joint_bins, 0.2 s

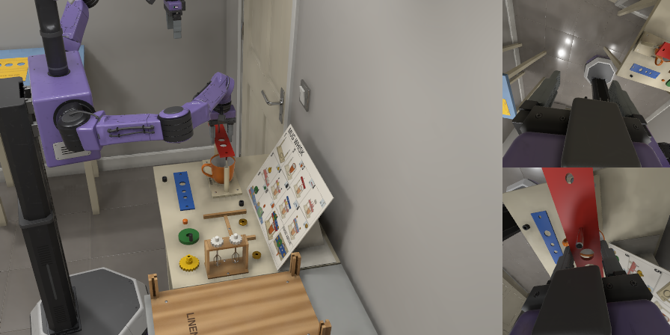R joints 100 29 78 85 -49 -101 2, 553 -109 179, 0 1 -100, 99 -12 -1, 52. L joints 151 44 45 84 -8 -124 69, 500 309 433, 0 0 -100, 0 -100 0, 94. Torso joints 826. Base. Camera 35 -1701 1227, 30 76 -57, 93 -35 3

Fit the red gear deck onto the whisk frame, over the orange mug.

127 127 127 127 126 130 127 101 128 128 128 127 128 128 128 255 128 128 128 128
